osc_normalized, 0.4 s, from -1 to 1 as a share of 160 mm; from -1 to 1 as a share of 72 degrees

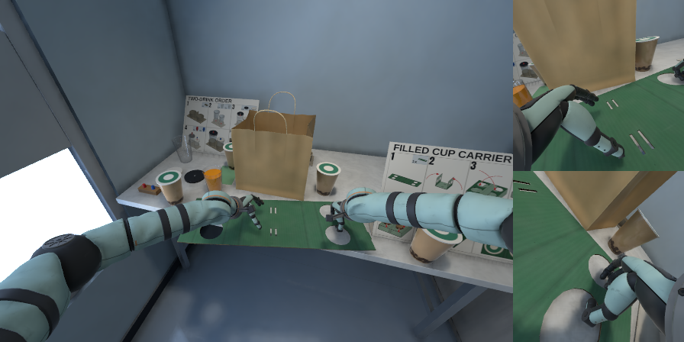R 692 -221 3, 0 0 -100, 100 1 0, 26, tips 13 13 90, 13 65 91, 5 37 62. L 680 34 44, 7 -56 -83, -100 -1 -8, 81, tips 13 10 103, 18 -88 104, 3 -89 105. Base. Head 4 22. Camera 204 6 548, 82 6 -57, 7 -100 -2

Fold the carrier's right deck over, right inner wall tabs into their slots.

[-0.002, 0.006, -0.057, 0.000, 0.000, 0.000, 0.78, 0.008, 0.071, 0.000, 0.007, -0.084, 0.001, 0.000, 0.000, 0.000, -0.005, 0.003, -0.020, 0.000, 0.000, 0.000, -1.00, 0.000, 0.000, 0.000, 0.000, 0.000, 0.000, 0.000, 0.000, 0.000, 0.000, 0.000, 0.000, 0.000, 0.000]
